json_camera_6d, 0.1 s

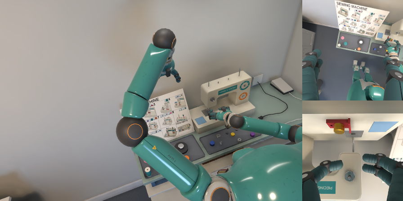R 397 61 1329, -18 -20 96, -93 36 -9, 36, tips 0 -27 129, 12 26 131, -12 26 131. L 46 -58 870, 2 57 82, 89 -39 25, 126, tips 0 75 145, 12 -74 147, -12 -74 147. Base. Camera 1136, -17 -74 -65
{"right": {"position": [0.397, 0.061, 1.329], "rotation": [0.329, 0.910, 0.252, -0.928, 0.361, -0.095], "gripper": 0.036, "thumb": [0.000, -0.027, 0.129], "index": [0.012, 0.026, 0.131], "middle": [-0.012, 0.026, 0.131]}, "left": {"position": [0.046, -0.058, 0.870], "rotation": [-0.458, -0.728, 0.510, 0.889, -0.387, 0.246], "gripper": 0.126, "thumb": [0.000, 0.075, 0.145], "index": [0.012, -0.074, 0.147], "middle": [-0.012, -0.074, 0.147]}, "base": [0.000, 0.000, 0.000]}

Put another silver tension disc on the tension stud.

{"right": {"position": [0.402, 0.089, 1.330], "rotation": [0.390, 0.921, 0.022, -0.914, 0.390, -0.108], "gripper": 0.037, "thumb": [0.000, -0.027, 0.129], "index": [0.012, 0.027, 0.131], "middle": [-0.012, 0.025, 0.131]}, "left": {"position": [0.046, -0.058, 0.870], "rotation": [-0.458, -0.727, 0.511, 0.889, -0.387, 0.246], "gripper": 0.126, "thumb": [0.000, 0.075, 0.145], "index": [0.012, -0.074, 0.147], "middle": [-0.012, -0.074, 0.147]}, "base": [0.000, 0.000, 0.000]}
